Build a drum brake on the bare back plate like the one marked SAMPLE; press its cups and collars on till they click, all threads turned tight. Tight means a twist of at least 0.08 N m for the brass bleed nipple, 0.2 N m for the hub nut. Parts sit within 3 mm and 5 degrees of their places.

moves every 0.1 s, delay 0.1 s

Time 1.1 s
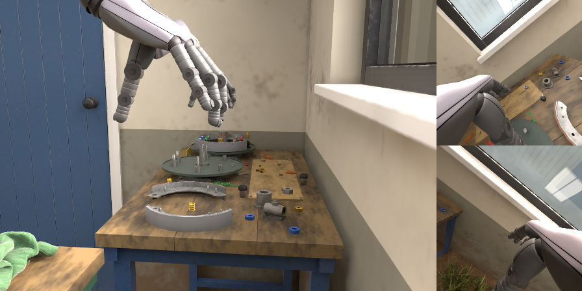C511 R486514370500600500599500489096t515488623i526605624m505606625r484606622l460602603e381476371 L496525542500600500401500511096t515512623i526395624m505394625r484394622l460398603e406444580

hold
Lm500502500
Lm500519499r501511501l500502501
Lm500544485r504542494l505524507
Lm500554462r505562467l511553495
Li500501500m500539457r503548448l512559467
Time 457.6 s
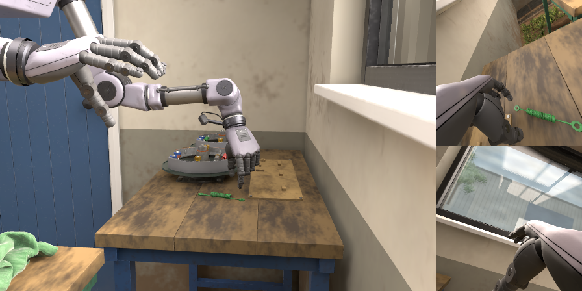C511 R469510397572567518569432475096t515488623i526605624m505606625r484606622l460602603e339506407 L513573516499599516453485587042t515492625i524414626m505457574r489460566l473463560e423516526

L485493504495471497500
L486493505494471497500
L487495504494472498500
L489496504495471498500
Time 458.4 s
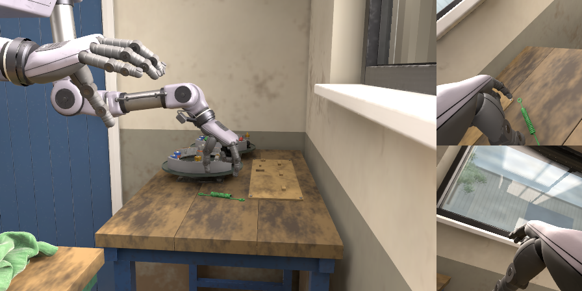C511 R469510397572567518569432475096t515488623i526605624m505606625r484606622l460602603e339506408 L503569518500600500404500526047t515496625i524412626m505457574r489460566l473463560e400520521

hold
hold
L500522498501502500500
L500542497501504501500
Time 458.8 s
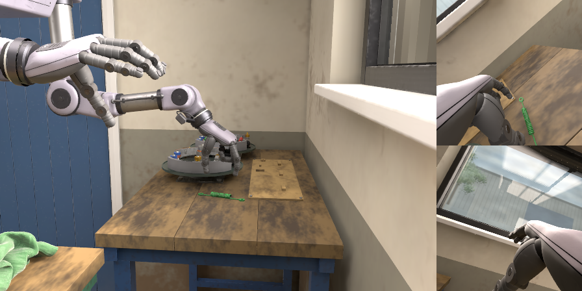C511 R469510397572567518569432475096t515488623i526605624m505606625r484606622l460602603e339506408 L503569518500600500403500525047t515496625i524412626m505457574r489460566l473463560e400520521

L499542497
L500527499
L500513500
hold
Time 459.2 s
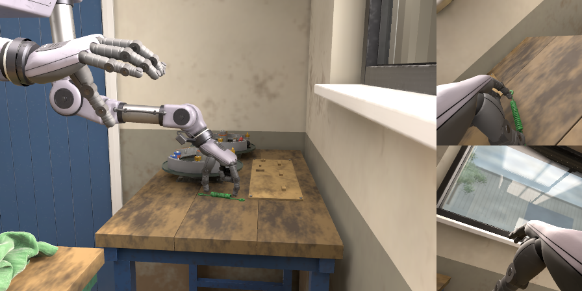C511 R469510397572567518569432475096t515488623i526605624m505606625r484606622l460602603e339506408 L504584517499600500404499528046t515496625i524412625m505457574r489460566l473463560e402520522

Li500499500
hold
Li500502500
Lt500496500i500506500
hold
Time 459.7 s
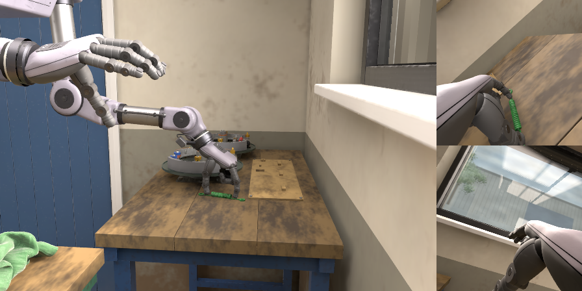C511 R469510397572567518569432475096t515488623i526605624m505606625r484606622l460602603e339506408 L504584518500600500404500528046t515496625i524412625m505457574r489460566l473463560e402520522

Li500506500
Lt500497500i500506500
Lt500497500
Li500505500
Lt500502500i500505500
